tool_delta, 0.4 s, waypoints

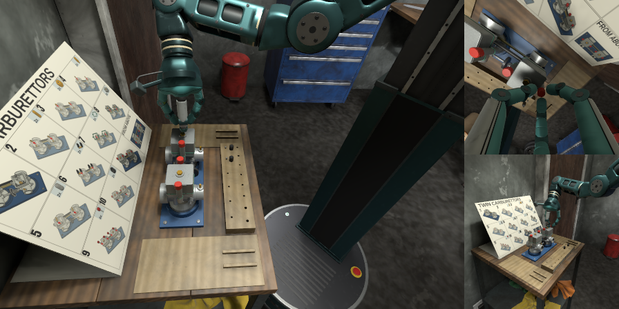R -88 384 474, 0 100 0, -19 0 98, 19, tips 0 -18 152, 15 9 152, -15 9 153. Base. Camera 520, 5 72 69, 100 -8 0

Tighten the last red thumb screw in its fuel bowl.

R500500500500500500488t500504500i495497500m507496500 B500500500
